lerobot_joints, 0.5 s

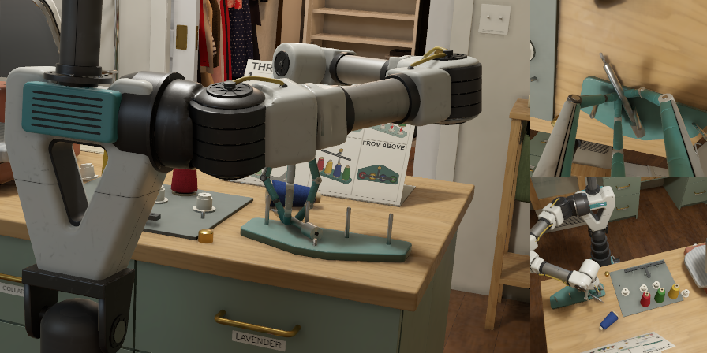R joints 104 44 -99 96 -80 93 -26, 508 -159 929, -10 -4 -99, -21 -98 6, 5, tips 0 -5 197, 15 9 199, -4 0 199. Torso joints 297. Base. Camera -1018 -604 1414, 92 30 -25, 32 -94 6
{"j1.pos": 104.2, "j2.pos": 43.6, "j3.pos": -98.9, "j4.pos": 96.0, "j5.pos": -80.2, "j6.pos": 92.5, "j7.pos": -25.8, "grip.pos": 3, "thumb_x.pos": 0.0, "thumb_y.pos": -5.4, "thumb_z.pos": 197.4, "index_x.pos": 15.0, "index_y.pos": 9.4, "index_z.pos": 199.0, "middle_x.pos": -4.1, "middle_y.pos": 0.4, "middle_z.pos": 198.6, "t1.pos": 297.4, "forward.pos": 0.0, "left.pos": 0.0, "turn_left.pos": 0.0}

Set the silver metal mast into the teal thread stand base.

{"j1.pos": 105.4, "j2.pos": 43.5, "j3.pos": -98.1, "j4.pos": 96.3, "j5.pos": -79.1, "j6.pos": 93.9, "j7.pos": -25.2, "grip.pos": 14, "thumb_x.pos": 0.0, "thumb_y.pos": 13.5, "thumb_z.pos": 189.5, "index_x.pos": -14.0, "index_y.pos": -8.8, "index_z.pos": 186.0, "middle_x.pos": 21.9, "middle_y.pos": -12.7, "middle_z.pos": 184.5, "t1.pos": 297.4, "forward.pos": 0.0, "left.pos": 0.0, "turn_left.pos": 0.0}
